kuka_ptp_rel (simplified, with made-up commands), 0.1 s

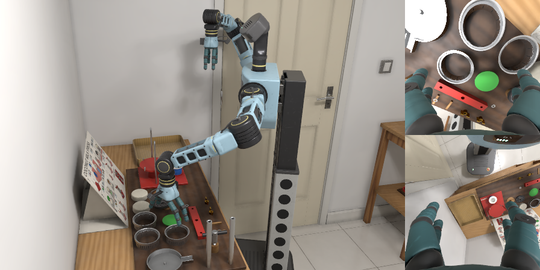R joints 151 44 -98 113 -36 103 163, 281 -130 538, 0 0 -100, 0 100 0, 112, tips 19 -66 131, 19 66 131, -19 66 131, -19 -66 131. L joints 82 91 -109 96 -93 63 -30, 365 509 106, 0 -1 -100, 81 -59 0, 112, tips 18 81 122, 19 -80 122, -19 -80 122, -19 80 122. Torso joints 790. Base. Camera 87 1698 967, 11 -91 -40, -99 -13 1

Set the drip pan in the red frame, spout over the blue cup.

L: PTP_REL {A1 -1.51, A2 -1.44, A3 -0.27, A4 -6.68, A5 3.96, A6 -1.41, A7 -4.38}
